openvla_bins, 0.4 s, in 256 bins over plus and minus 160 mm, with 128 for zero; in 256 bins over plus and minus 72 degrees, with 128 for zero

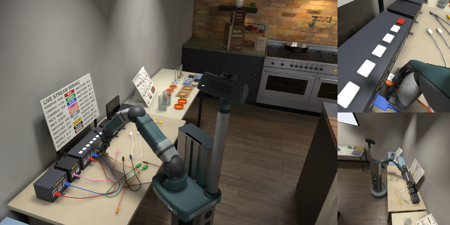R -480 283 1877, -55 83 9, 26 7 96, 0, tips 18 34 105, 19 55 107, 7 44 71. Base. Camera 2043, 3 -88 -48

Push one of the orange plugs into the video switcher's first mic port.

128 128 128 128 128 128 0 128 129 128 128 127 128 128 128 125 128 128 128
